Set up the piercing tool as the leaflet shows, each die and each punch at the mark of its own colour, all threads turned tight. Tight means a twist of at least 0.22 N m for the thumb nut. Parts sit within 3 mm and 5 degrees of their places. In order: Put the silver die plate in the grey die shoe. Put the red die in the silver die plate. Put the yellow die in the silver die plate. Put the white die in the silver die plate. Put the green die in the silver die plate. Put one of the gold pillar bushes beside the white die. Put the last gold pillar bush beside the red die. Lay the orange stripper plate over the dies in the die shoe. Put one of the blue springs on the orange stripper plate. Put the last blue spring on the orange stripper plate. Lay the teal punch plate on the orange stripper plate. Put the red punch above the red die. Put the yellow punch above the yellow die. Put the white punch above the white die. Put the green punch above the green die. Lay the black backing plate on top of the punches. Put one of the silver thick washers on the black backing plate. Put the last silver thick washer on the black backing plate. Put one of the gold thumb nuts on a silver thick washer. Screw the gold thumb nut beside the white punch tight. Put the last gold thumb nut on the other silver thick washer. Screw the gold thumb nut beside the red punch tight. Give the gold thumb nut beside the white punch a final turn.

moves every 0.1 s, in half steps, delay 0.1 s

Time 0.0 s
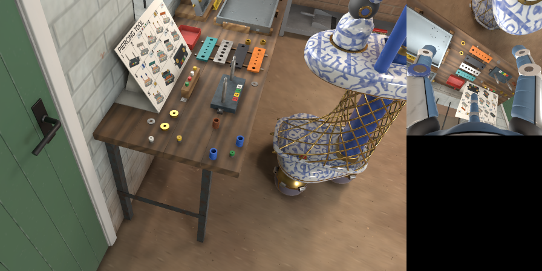C549 R605653601500600499474499403142t500418647i571541647m429541647e679585566

hold
R500494500
R500480500e500482500
R500464500e500464500
R500458500e500456500
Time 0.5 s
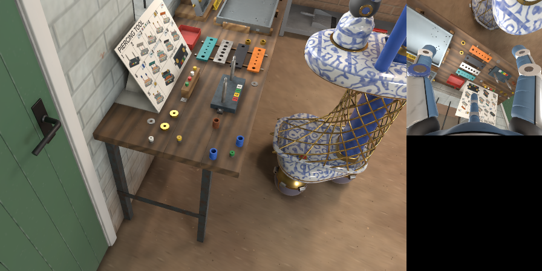C549 R605649601500600499474499403142t500418647i571541647m429541647e679584566

R500460500e500458500
R500470500e500464500
R501486502e500480500
hold
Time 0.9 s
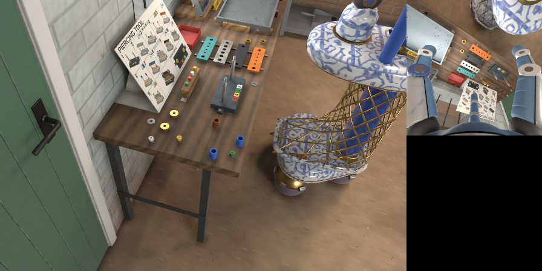C549 R605642601500600499474499403142t500418647i571541647m429541647e679575566

hold
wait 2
B501500500
B506500499
B514501498
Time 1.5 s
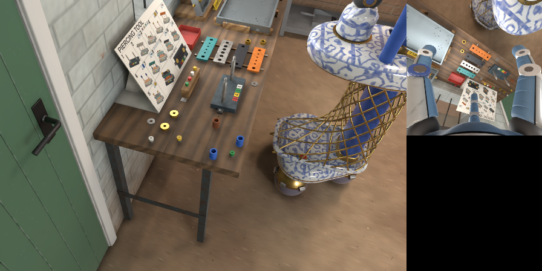C549 R605642601500600499474499403142t500418647i571541647m429541647e678574566

B522502497
R496500500 B529502496
B535502496
B539502495
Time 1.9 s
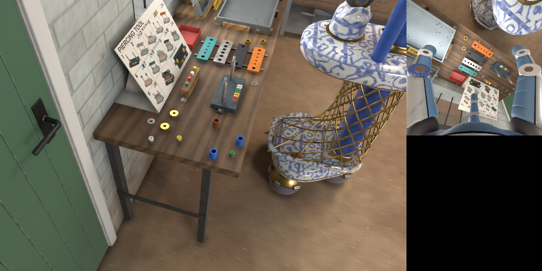C549 R596642603500600499474499404142t500418647i571541647m429541647e670574568

B542503494
B543503494
B544503495
B543502495
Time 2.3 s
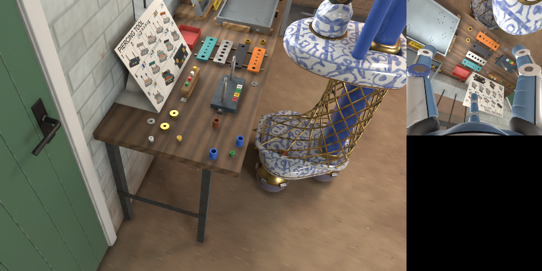C549 R579642608500600499472499404142t500418647i571541647m429541647e652574572

B540502495
B536502495
B531502496
B525502497
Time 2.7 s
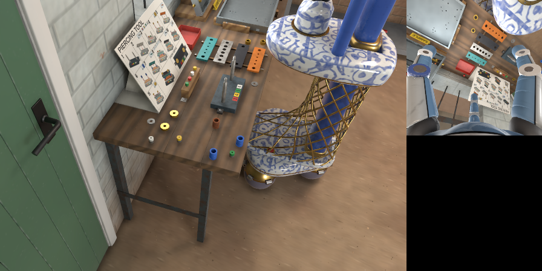C549 R560642614500600499470499405142t500418647i571541647m429541647e631574577

B518501497
B510500498
hold
hold
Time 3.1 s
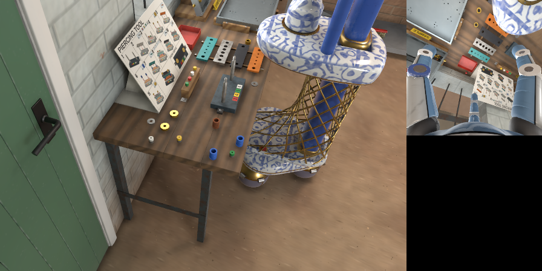C549 R554642616500600499470499405142t500418647i571541647m429541647e626574578

hold
hold
R500488500500506500500t500502500i499499500m501499500
R498482496500514500500t500507500i494497500m506497500
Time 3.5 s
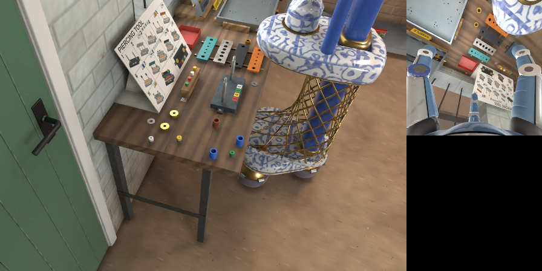C549 R554642616500600499470499405142t500418647i571541647m429541647e626574578

R494512490500524500500t500512500i490494500m510494500
R489552485500534500500t500511500i490495500m510495500
R485578480500538500500t500509500i491495500m509495500
R484590478500540500500t500506500i491495500m509495500
